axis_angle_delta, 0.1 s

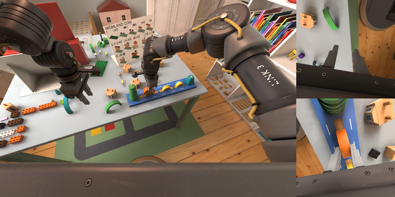R 582 -6 88, 13 5 -99, 93 34 14, 24. L 400 259 232, 0 0 -100, -100 0 0, 36. Base. Head 0 55. Camera 122 0 623, 57 0 -82, 0 -100 0

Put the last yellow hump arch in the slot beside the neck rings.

right position: 0.1 -0.1 -0.4; rotation: -0.04 0.71 -0.71 0.4; gripper: 0.0
left position: 0.0 0.0 0.0
base: 0.0 0.0 0.0
head: -0.1 0.0
